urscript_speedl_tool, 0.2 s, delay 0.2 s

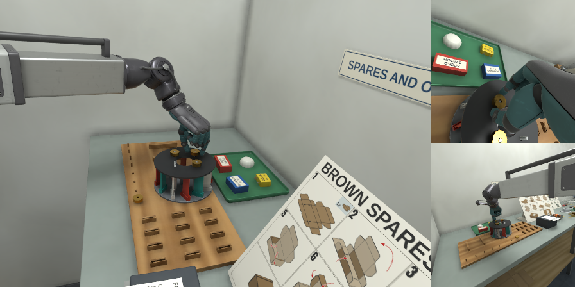R -25 373 722, -1 100 0, 96 1 -28, 9, tips 16 27 122, 16 70 123, 7 32 72, -8 29 66, -16 31 56. Base. Camera 1335, 4 43 90, 100 -9 0

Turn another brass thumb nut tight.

speedl(in_tool([0.002, -0.002, -0.001, -0.01, -0.02, -2.09]), a=5)
rq_move(232)
set_thumb([-0.001, 0.036, 0.001])
set_index([-0.005, 0.001, 0.000])
set_middle([-0.005, 0.015, 0.040])
set_ring([-0.005, 0.010, 0.040])
set_little([-0.010, 0.010, 0.050])
set_base([0.000, 0.000, 0.00])
